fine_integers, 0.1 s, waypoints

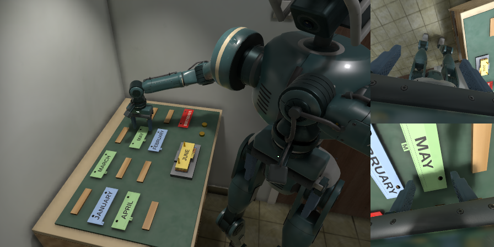R 137 -638 44, 0 1 -100, 52 -86 -1, 66. L 338 98 438, 0 0 -100, 0 -100 0, 110. Base. Camera 678 199 862, -54 -55 -64, -70 71 -2
13670,-63784,4397,-30170,-8426,-89,6626,33848,9830,43795,31413,-1,4,11000,0,0,0

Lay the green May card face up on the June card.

13701,-63679,2936,-30204,-8263,-36,5926,33867,9830,43752,31415,-1,1,11000,-14,6,0
